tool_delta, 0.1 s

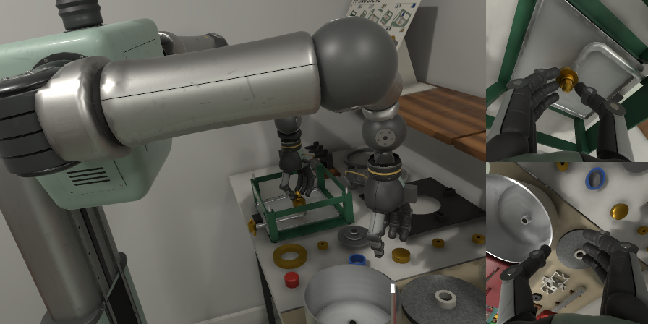R 208 492 660, -1 100 -1, 64 2 77, 49, tips 0 -35 145, 23 32 146, 0 33 146, -23 33 147. L 72 572 1065, 0 100 0, -79 0 -61, 24, tips 0 21 145, 23 -20 147, 0 -20 147, -23 -19 146. Base. Camera 1448, -7 38 92, 99 17 0

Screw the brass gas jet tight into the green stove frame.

R500500500500500500499t500499500i500500500m500500500r500500500 L500501499500499502493t500495500i500505500m500505500r500504500 B500500500
